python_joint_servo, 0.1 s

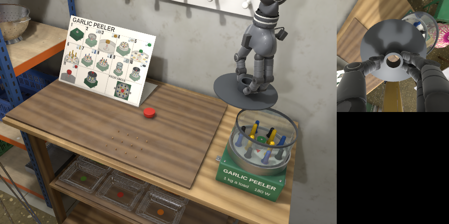R joints 107 48 -122 98 -69 8 -106, 789 -382 318, 1 1 -100, -42 -91 -1, 37, tips 0 -31 176, 15 29 178, -15 29 178. Torso joints 920. Camera 114 -702 752, 57 53 -63, 72 -69 7
arm.servo_j([1.865, 0.829, -2.129, 1.703, -1.202, 0.143, -1.856])
arm.gripper.move(0.037)
arm.move_thumb(0.000, -0.031, 0.176)
arm.move_index(0.015, 0.029, 0.178)
arm.move_middle(-0.015, 0.029, 0.178)
torso.move(0.920)

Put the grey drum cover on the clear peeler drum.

arm.servo_j([1.898, 0.893, -2.155, 1.708, -1.218, 0.149, -1.920])
arm.gripper.move(0.022)
arm.move_thumb(0.000, -0.013, 0.171)
arm.move_index(0.015, 0.017, 0.174)
arm.move_middle(-0.015, 0.016, 0.174)
